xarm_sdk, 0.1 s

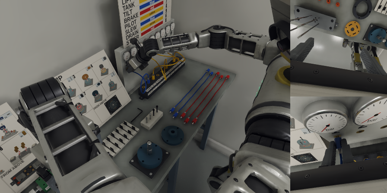R 678 -140 164, 63 -3 -77, -3 -100 0, 15. L 385 406 318, 0 0 -100, 0 -100 0, 110. Base. Camera 117 502 735, 45 -60 -67, -82 -57 -4
right.set_servo_cartesian([678.2, -139.9, 164.1, 179.6, -39.3, -1.8])
right.set_gripper_position(115)
left.set_servo_cartesian([384.9, 405.9, 317.8, 180.0, -0.1, 0.0])
left.set_gripper_position(850)
base.move(0.0, 0.0, 0.0)

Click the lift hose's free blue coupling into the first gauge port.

right.set_servo_cartesian([695.0, -146.0, 167.8, 179.9, -41.3, -2.4])
right.set_gripper_position(0)
left.set_servo_cartesian([386.7, 405.7, 317.1, 180.0, 0.0, 0.0])
base.move(-0.1, 0.0, 0.0)
